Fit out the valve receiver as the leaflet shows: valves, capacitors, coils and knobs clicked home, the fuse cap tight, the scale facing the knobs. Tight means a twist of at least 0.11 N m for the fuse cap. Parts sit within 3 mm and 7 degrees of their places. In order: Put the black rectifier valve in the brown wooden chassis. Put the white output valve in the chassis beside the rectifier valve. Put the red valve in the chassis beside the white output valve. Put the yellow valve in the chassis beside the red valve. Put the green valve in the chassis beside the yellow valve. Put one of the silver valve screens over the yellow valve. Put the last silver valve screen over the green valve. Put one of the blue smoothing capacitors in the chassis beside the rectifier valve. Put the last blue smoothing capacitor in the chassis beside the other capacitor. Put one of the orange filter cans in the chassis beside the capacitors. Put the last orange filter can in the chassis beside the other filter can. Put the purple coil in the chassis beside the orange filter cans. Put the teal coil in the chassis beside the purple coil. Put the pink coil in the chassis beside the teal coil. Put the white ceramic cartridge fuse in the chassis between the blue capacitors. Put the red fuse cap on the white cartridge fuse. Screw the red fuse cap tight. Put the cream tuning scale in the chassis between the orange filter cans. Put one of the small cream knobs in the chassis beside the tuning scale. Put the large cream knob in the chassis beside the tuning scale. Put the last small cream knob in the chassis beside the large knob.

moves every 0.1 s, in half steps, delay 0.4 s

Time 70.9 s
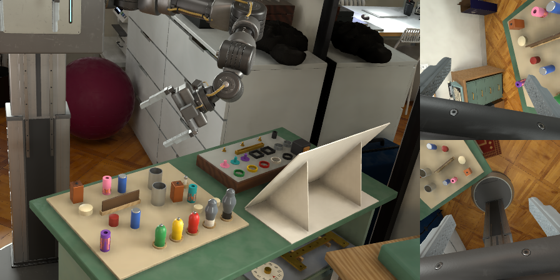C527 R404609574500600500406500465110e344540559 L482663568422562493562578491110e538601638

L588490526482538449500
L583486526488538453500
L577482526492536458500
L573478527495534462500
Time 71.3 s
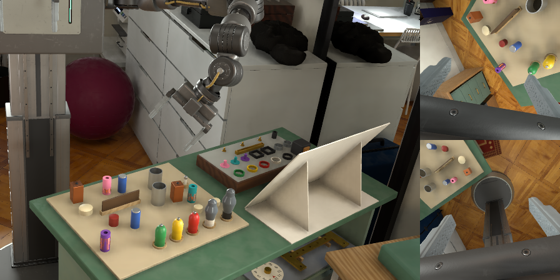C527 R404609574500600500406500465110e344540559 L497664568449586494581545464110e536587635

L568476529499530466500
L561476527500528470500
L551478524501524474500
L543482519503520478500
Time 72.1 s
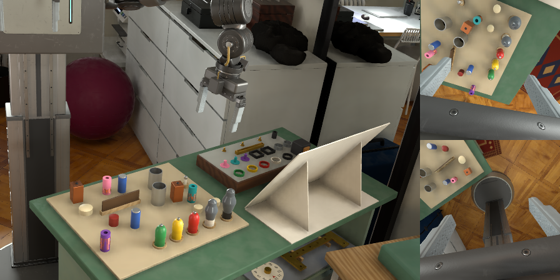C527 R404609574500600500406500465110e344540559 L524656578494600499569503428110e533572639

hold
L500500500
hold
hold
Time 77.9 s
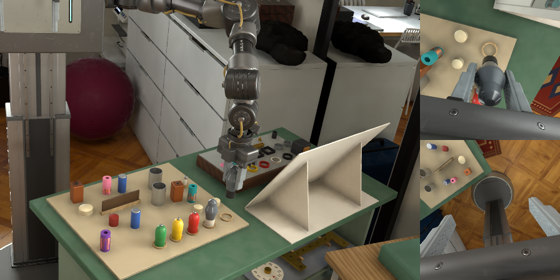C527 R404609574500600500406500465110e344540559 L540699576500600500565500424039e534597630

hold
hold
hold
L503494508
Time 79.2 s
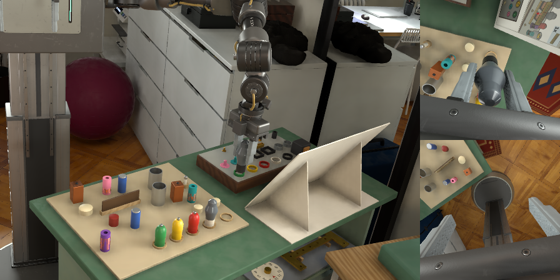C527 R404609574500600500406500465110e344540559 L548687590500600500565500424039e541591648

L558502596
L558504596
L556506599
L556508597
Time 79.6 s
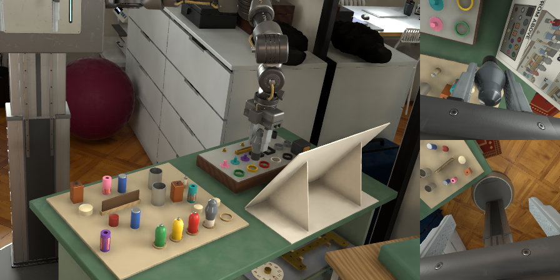C527 R404609574500600500406500465110e344540559 L560687610500600500565500424039e545594666

L558512596
L557516594
L555522595
L554528591
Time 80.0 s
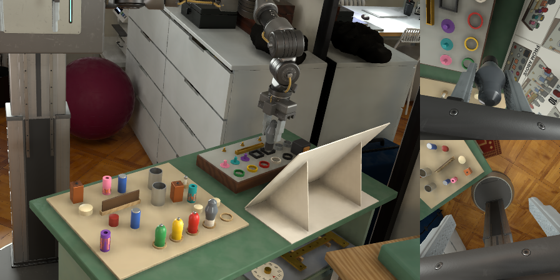C527 R404609574500600500406500465110e344540559 L572688630500600500565500424039e545597682

L548536581
L540544564
L525552540e501522491
L511552519e502524489
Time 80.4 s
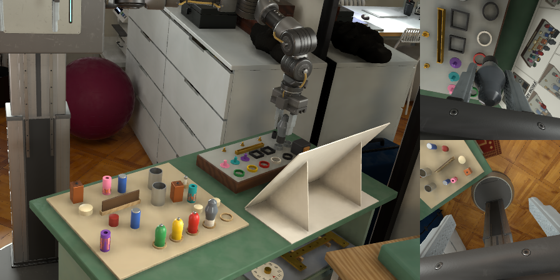C527 R404609574500600500406500465110e344540559 L584692649500600500565500424039e544601690

L502542506
L500524500
L500510500
hold
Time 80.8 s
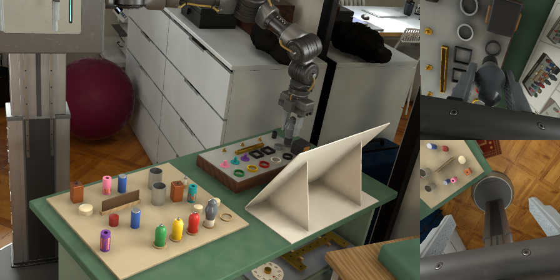C527 R404609574500600500406500465110e344540559 L591701660500600500565500424039e544605689

hold
hold
hold
hold
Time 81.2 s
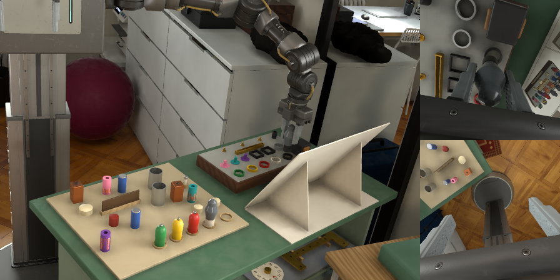C527 R404609574500600500406500465110e344540559 L591706661500600500565500424039e544606688

hold
hold
L499498498
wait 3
L502506499
L506512498
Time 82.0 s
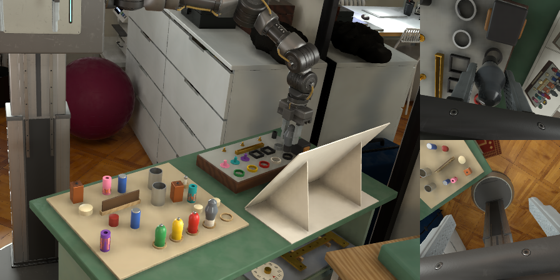C527 R404609574500600500406500465110e344540559 L591706661500600500565500424039e544606688

L508516499
L508516499
hold
L500504500
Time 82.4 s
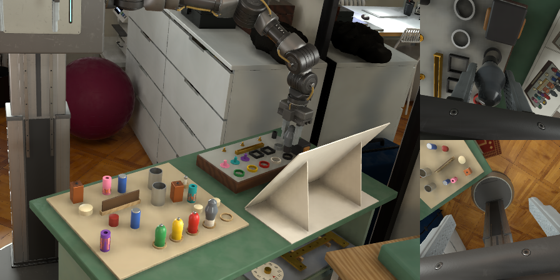C527 R404609574500600500406500465110e344540559 L592707660500600500565500424039e544607687

L500504500
L500508500
L500510500
L500512500
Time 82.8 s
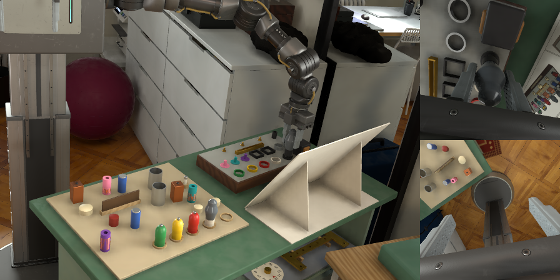C527 R404609574500600500406500465110e344540559 L593710660500600500565500424039e545608684

L500516500
L500518500
L500516500
hold
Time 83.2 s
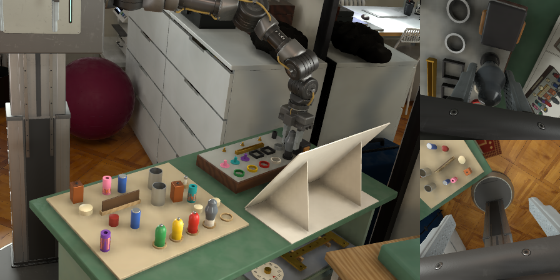C527 R404609574500600500406500465110e344540559 L593711660500600500565500424039e545609683

L500502500
L500496500
L500494500
hold
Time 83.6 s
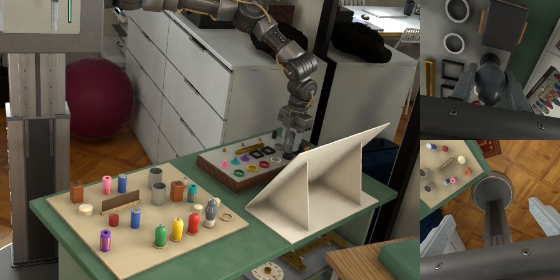C527 R403609574500600500406500465110e344540559 L593712660500600500565500424039e545609683

hold
L500494500500500500514
L500494500500500500513
hold
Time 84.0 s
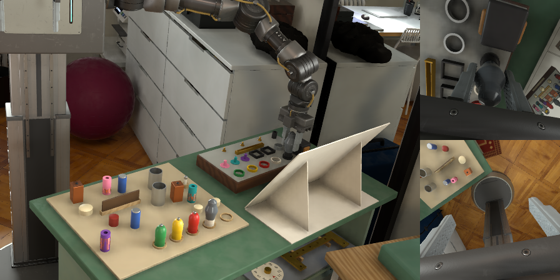C527 R404609574500600500406500465110e344540559 L593712660500600500565500424039e545609683

hold
hold
L500490500
L500474500
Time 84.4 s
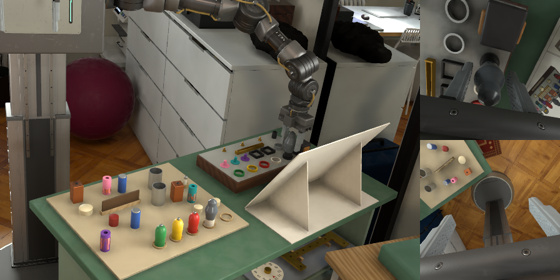C527 R404609574500600500406500465110e344540559 L593712660500600500565500424052e545609683

L498448501
L496428499
L490420491
L484428478
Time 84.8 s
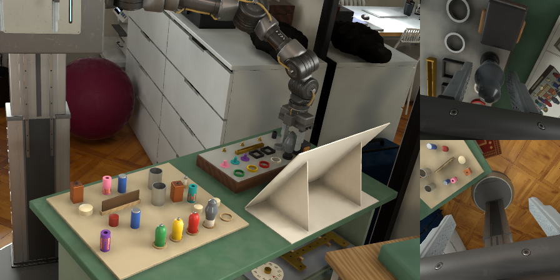C527 R404609574500600500406500465110e344540559 L593709660500600500565500424052e545608684

L473448459
L460470440
L449488423
L441496411500502500500
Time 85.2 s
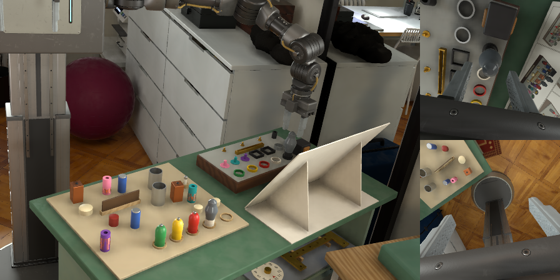C527 R404609574500600500406500465110e344540559 L592695658500600500565500424052e544603690

L434498405
L432498403
L434500405
L436500404
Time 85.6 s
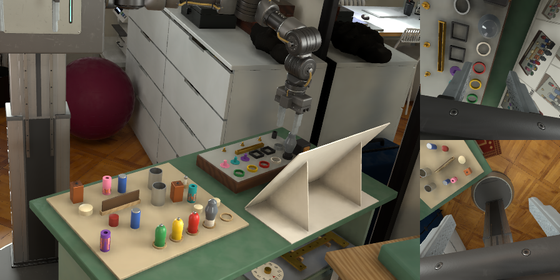C527 R404609574500600500406500465110e344540559 L582691644500600500565500424052e544602688

L437500406
L437500406
Re500500500 L434500405e495492421
L434500405500502500500
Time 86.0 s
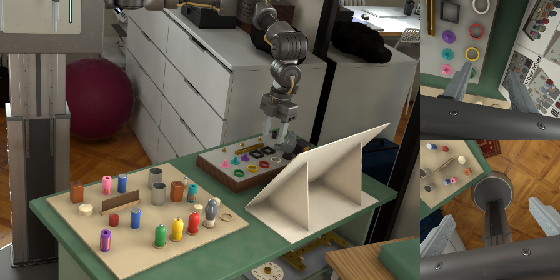C527 R404609574500600500406500465110e344540559 L568691624500600500565500424052e545601677

L434500403
L434504405e483494411
L437508406e475492407
L437510406e471498406
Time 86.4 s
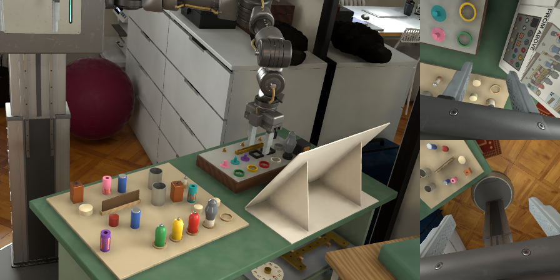C527 R404609574500600500406500465110e344540559 L555691605500600500565500424052e544600661

L437514408e467504408
L436520408
L443528418
L451536428
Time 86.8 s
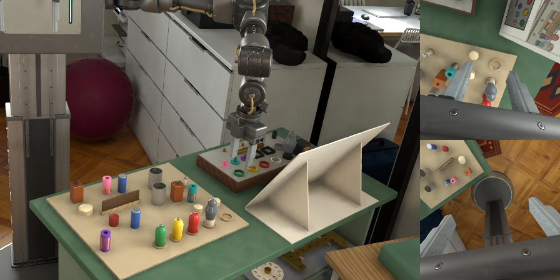C527 R404609574500600500406500465110e344540559 L542692586500600500564500423052e540600642

L468544452
L482546474
L495538493
L500526500
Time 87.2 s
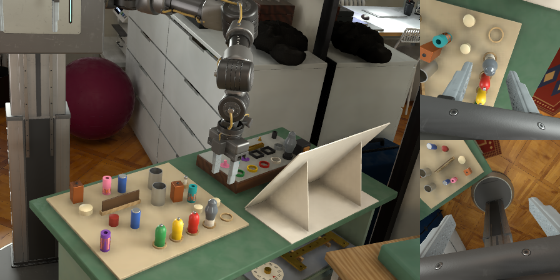C527 R404609574500600500406500465110e344540559 L530698569500600501564501423052e531603624

L501514502
hold
hold
hold
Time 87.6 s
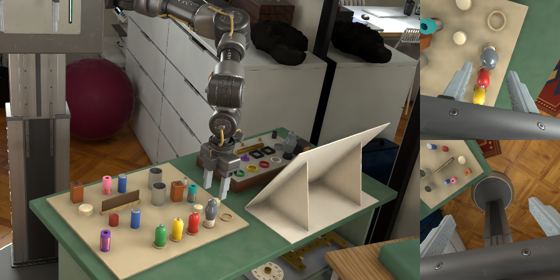C527 R404609574500600500406500465110e344540559 L528706566500600500564500423052e528609620

hold
L500510500
L498522501
L496542499500502500500
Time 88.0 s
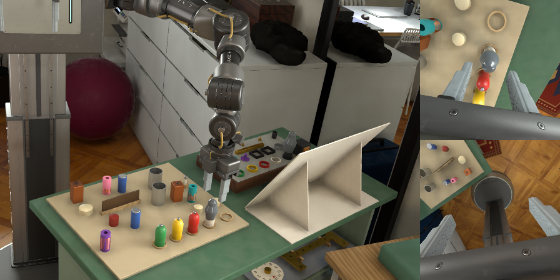C527 R404609574500600500406500465110e344540559 L527706566500600500564500423052e528609620

L497556499
L498560501
L498552501
L500534500
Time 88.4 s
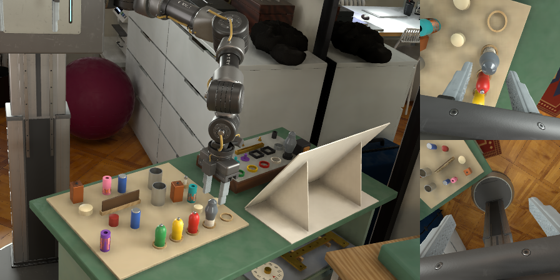C527 R404609574500600500406500465110e344540559 L527711566500600500564500423052e527612619

L500520500
L500510500
hold
hold
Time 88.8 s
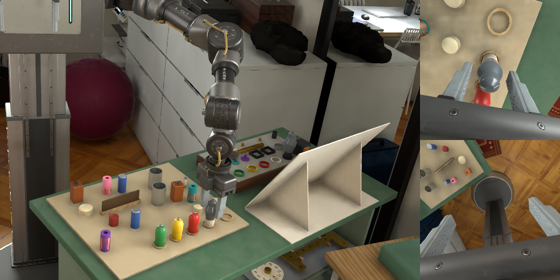C527 R404609574500600500406500465110e344540559 L527721566500600500564500423052e524619618

L501498502500500500460
L501498502500500500460
L500500500500500500460
hold
L498500501500500500463
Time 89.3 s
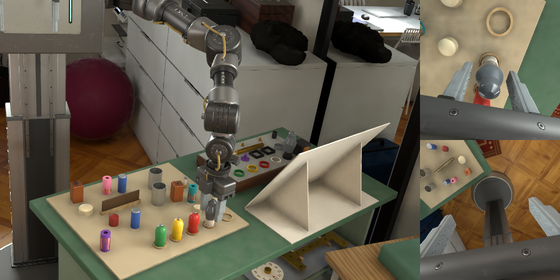C527 R404609574500600500406500465110e344540559 L527723566500600500564500423052e524620617

hold
L500498500
L500492500
L500484500
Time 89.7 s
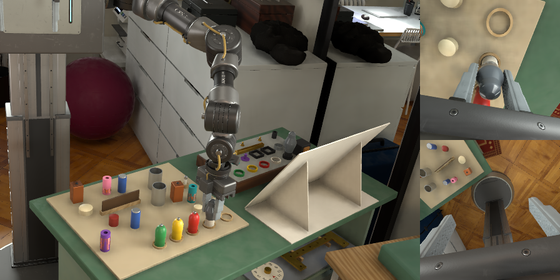C527 R404609574500600500406500465110e344540559 L527723566500600500564500423035e524620617

L500468500
L500456500
L497448499e512462509
L498450501e510462505
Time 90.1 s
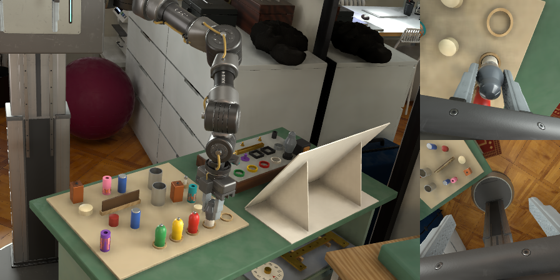C527 R404609574500600500406500465110e344540559 L527722566500600500564500423035e525619618

L500462500
L500476500
hold
L500496500
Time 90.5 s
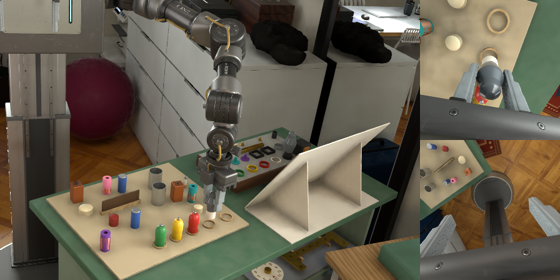C527 R404609574500600500406500465110e344540559 L527713566500600500564500423035e527612619

hold
hold
L501488504
L506476511
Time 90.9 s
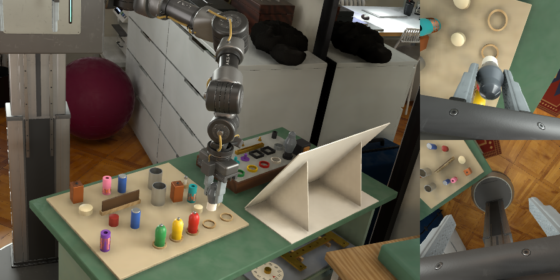C527 R404609574500600500406500465110e344540559 L527709566500600500564500423035e527610620

L520466533
L535464557
L549468578
L556474592
L561484599
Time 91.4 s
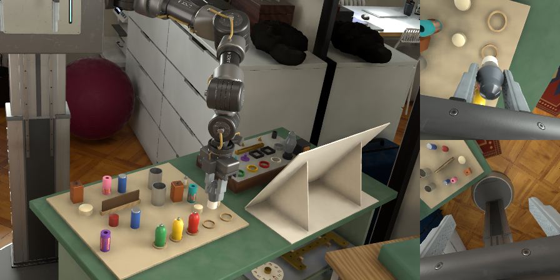C527 R404609574500600500406500465110e344540559 L528706567500600500564500423035e530608623

L561488599
L560492597
L560494597e520488593
L561498599e518488587
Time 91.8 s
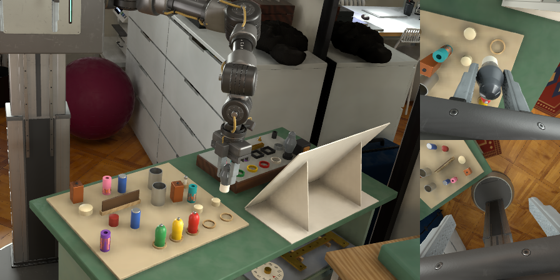C527 R404609574500600500406500465110e344540559 L538700583500600500564500423035e539604641

L561500599
L563500601
L563498601
L561500599
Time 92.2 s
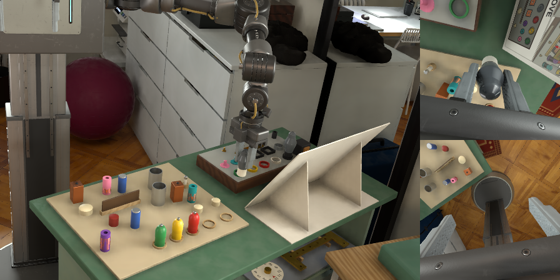C527 R404609574500600500406500465110e344540559 L551698603500600500564500423035e544602660

L560502597
L560506597
L560510597
L552518586
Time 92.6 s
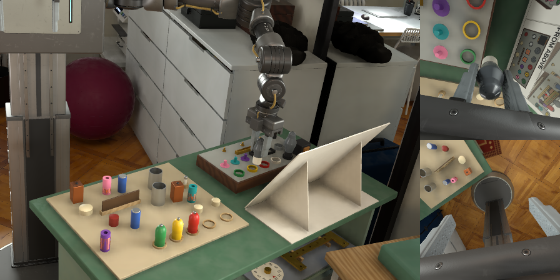C527 R404609574500600500406500465110e344540559 L564698623500600500564500423035e545602677

L544526569
L528536543
L514540521
L504536505
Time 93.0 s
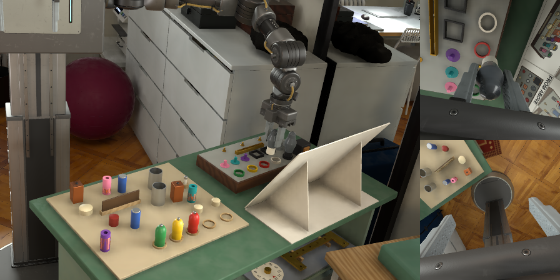C527 R404609574500600500406500465110e344540559 L577700643500600500564500423035e544604688

L501526502
L498514501
hold
hold
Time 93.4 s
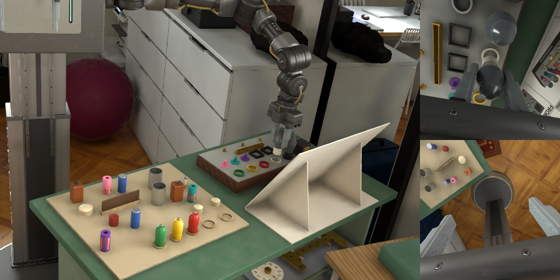C527 R404609574500600500406500465110e344540559 L582707651500600500564500423035e544606687

hold
hold
L499500498
L500504500
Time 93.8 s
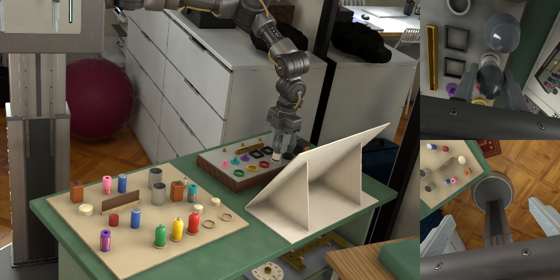C527 R404609574500600500406500465110e344540559 L582710651500600500564500423035e544607687

L500508500
L500510500
L500512500
L500512500
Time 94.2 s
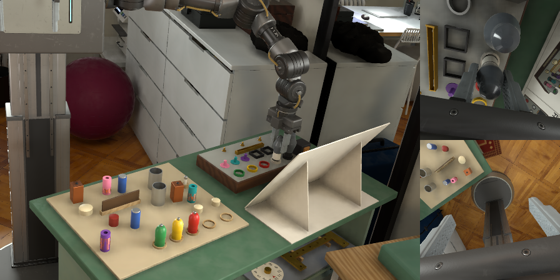C527 R404609574500600500406500465110e344540559 L582711651500600500564500423035e544607687

L500516500
L500518500
L500518500
L501512502
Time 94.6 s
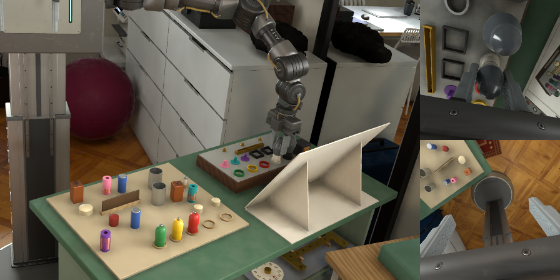C527 R404609574500600500406500465110e344540559 L582712651500600500564500423035e544607686

L500502500
L500496500
L500494500
hold
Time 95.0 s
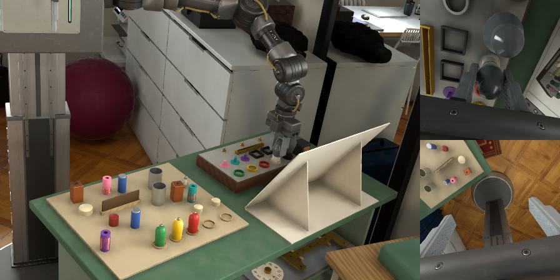C527 R403609574500600500406500465110e344540559 L582713651500600500564500423035e545608685

hold
hold
hold
L500494500500500500514
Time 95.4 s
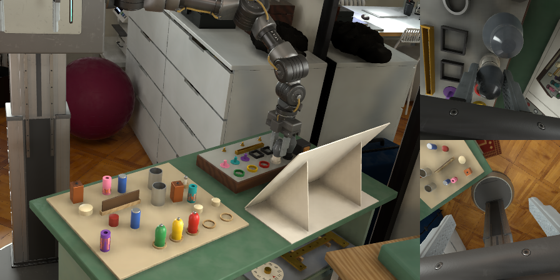C527 R404609574500600500406500465110e344540559 L582713651500600500564500423035e544608685

L500494500500500500513
hold
hold
L498494501
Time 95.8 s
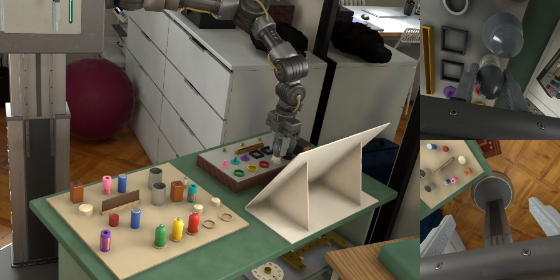C527 R404609574500600500406500465110e344540559 L582713651500600500564500423039e544608685

L500484500
L500464500
L498440501
L494428494
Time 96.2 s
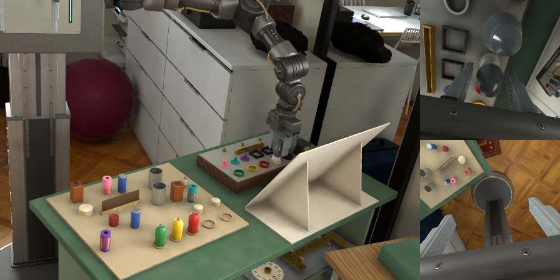C527 R404609574500600500406500465110e344540559 L582712651500600500564500423048e544607686

L485428482
L475446464
L461468444
Re501500502 L450486424500500500497e506488464
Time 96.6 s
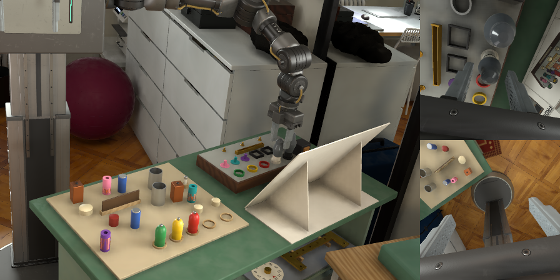C527 R404609574500600500406500465110e344540559 L582702650500600500564500423048e544604690

L441494413500500500507
L437498406
L432500405
L435500406
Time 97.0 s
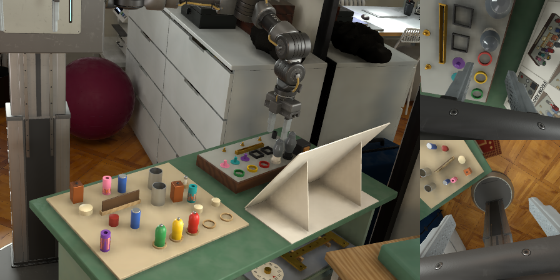C527 R404609574500600500406500465110e344540559 L574694640500600500564500423048e544602688

L435500406
L435502406
L435502406e493494415
L435502406
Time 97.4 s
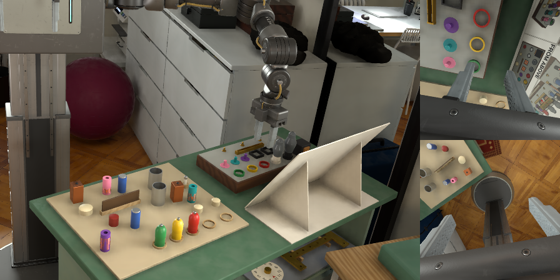C527 R404609574500600500406500465110e344540559 L561694621500600500564500423045e545601675

L434502405
L435504406
L434506405
L435510406
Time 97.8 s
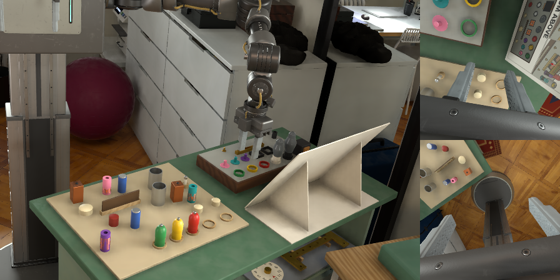C527 R404609574500600500406500465110e344540559 L548694602500600500564500423045e544600658

L437512406
L437516408e454508406
L437518408
L439524413
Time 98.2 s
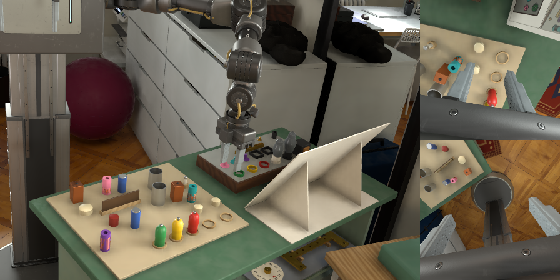C527 R404609574500600500406500465110e344540559 L534696583500600500564500423045e538602639

L445534424
L461542444
L475548466
L490542484499500498500
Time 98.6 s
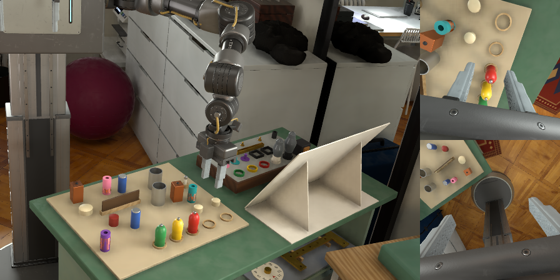C527 R404609574500600500406500465110e344540559 L521700565500600500564500423045e528605620

L499532496
L500518500
L498508501
hold
